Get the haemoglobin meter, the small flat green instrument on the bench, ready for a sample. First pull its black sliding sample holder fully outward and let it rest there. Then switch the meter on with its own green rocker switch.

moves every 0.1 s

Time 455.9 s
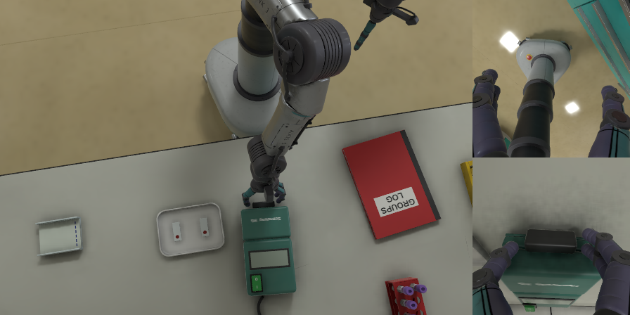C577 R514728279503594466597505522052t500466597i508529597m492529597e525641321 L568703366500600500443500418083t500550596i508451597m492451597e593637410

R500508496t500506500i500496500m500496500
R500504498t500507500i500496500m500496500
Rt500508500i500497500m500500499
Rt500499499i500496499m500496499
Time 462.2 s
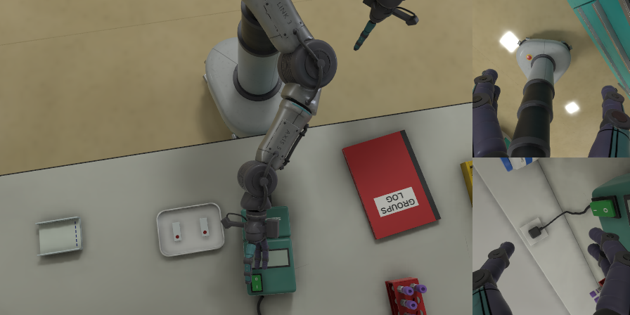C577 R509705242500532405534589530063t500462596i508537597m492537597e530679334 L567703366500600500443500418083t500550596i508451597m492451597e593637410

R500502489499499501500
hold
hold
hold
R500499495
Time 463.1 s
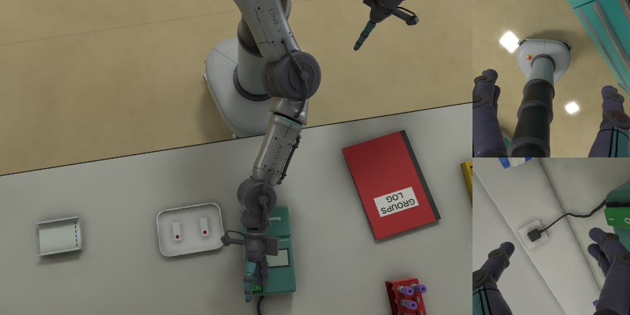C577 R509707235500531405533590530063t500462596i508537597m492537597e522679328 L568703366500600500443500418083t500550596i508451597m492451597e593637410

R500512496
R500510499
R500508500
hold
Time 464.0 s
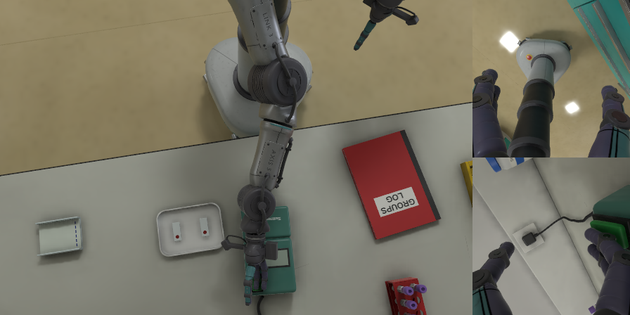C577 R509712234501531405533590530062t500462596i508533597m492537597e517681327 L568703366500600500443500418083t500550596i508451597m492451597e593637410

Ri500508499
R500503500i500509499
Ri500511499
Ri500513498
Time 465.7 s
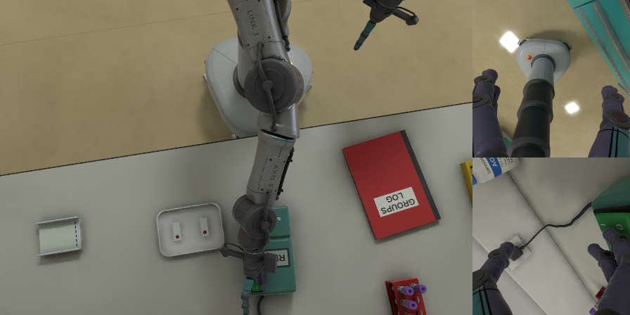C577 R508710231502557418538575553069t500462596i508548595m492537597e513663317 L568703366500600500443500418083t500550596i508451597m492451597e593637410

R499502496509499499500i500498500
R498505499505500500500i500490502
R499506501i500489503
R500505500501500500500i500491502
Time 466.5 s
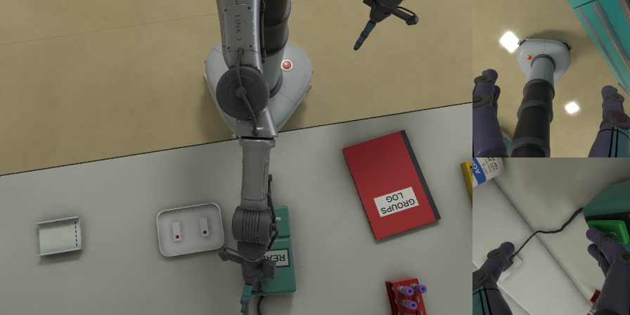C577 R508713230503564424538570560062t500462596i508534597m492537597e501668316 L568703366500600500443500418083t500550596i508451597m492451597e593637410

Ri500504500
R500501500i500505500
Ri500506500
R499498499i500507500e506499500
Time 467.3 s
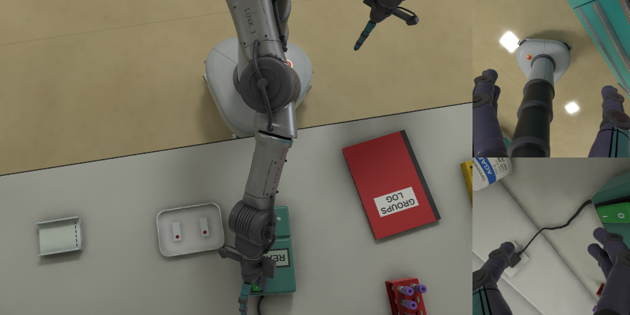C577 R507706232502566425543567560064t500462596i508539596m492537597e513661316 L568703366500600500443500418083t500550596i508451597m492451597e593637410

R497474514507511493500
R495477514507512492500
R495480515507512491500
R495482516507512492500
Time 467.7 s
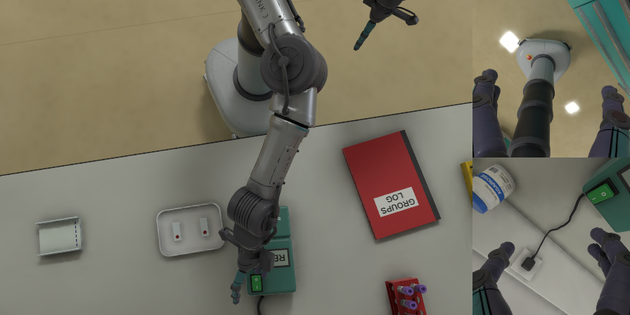C577 R505696239498574433561554558064t500462596i508538597m492537597e520648318 L568703366500600500443500418083t500550596i508451597m492451597e593637410

R496484517508512492500
R496484518508512491500
R496485520507512491500
R496485521507512492500
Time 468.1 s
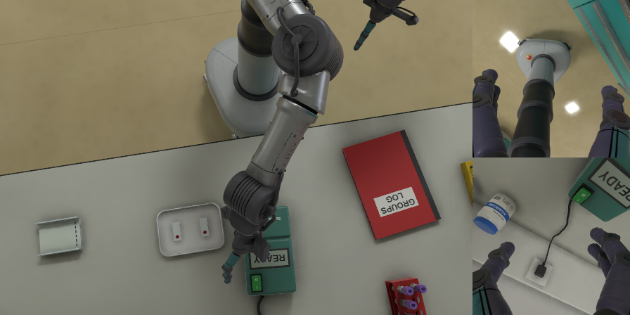C577 R503690247497582442577539551064t500462596i508537597m492537597e524640321 L568703366500600500443500418083t500550596i508451597m492451597e593637410

R497487519506509494500
R499491516504506495500
R499495509502504497500
hold
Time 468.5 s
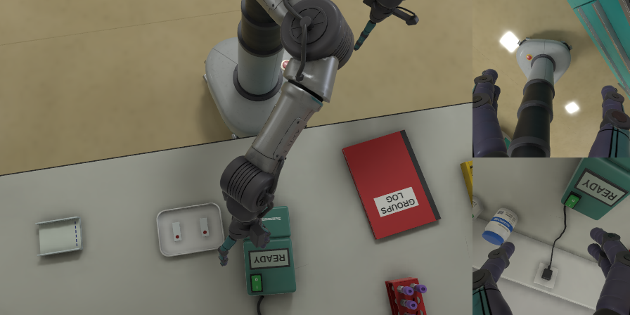C577 R503686252497585447583532546064t500462596i508537597m492537597e527635323 L568703366500600500443500418083t500550596i508451597m492451597e593637410

hold
R500500501
hold
hold
R492499502
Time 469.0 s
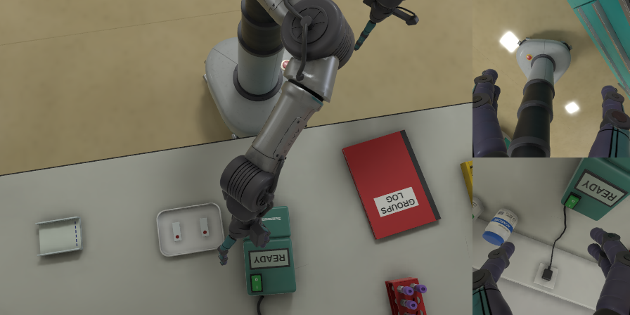C577 R503686252497585447583532546064t500462596i508537597m492537597e527635324 L568703366500600500443500418083t500550596i508451597m492451597e593637410

R482498506
R472497510
R467497511
R471498510
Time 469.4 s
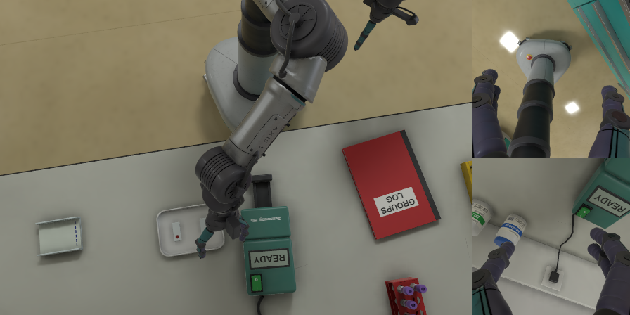C577 R492686256497585447583532546064t500462596i508537597m492537597e522631322 L568703366500600500443500418083t500550596i508451597m492451597e593637410

R479499507
R489499504
hold
hold
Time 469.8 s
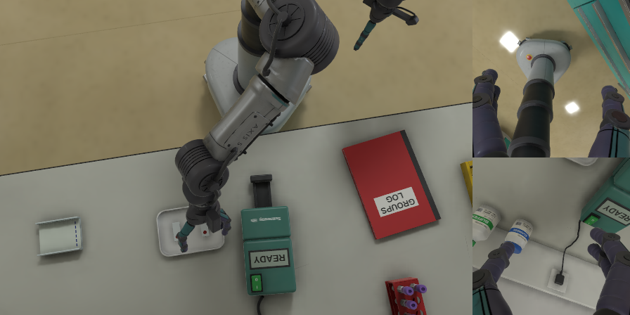C577 R486685257497585447583532546064t500462596i508537597m492537597e520630321 L568703366500600500443500418083t500550596i508451597m492451597e593637410

hold
hold
hold
hold
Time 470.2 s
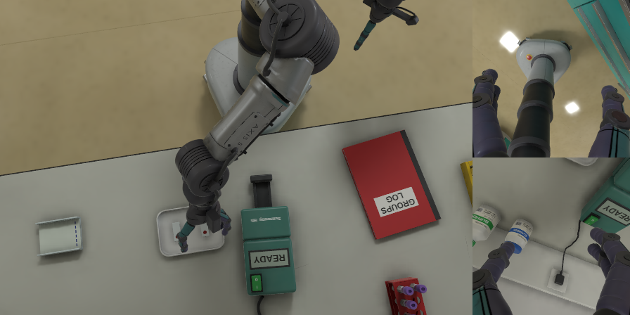C577 R486685257497585447583532546064t500462596i508537597m492537597e520630321 L568703366500600500443500418083t500550596i508451597m492451597e593637410

hold
hold
hold
hold
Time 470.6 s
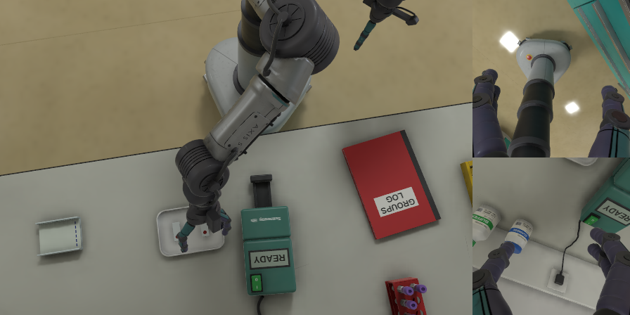C577 R486685257497585447583532546064t500462596i508537597m492537597e520630321 L568703366500600500443500418083t500550596i508451597m492451597e593637410

done
